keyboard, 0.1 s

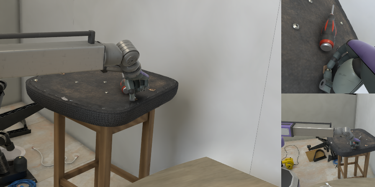R 19 586 1499, 17 99 -3, 17 0 99, 0, tips 18 37 103, 20 58 103, 7 33 80, -8 30 72, -18 31 64. Camera 783, 2 35 94, 100 -7 0

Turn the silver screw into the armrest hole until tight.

> f1 i1 e9 j2 ring 0 1 1 little 0 0 1
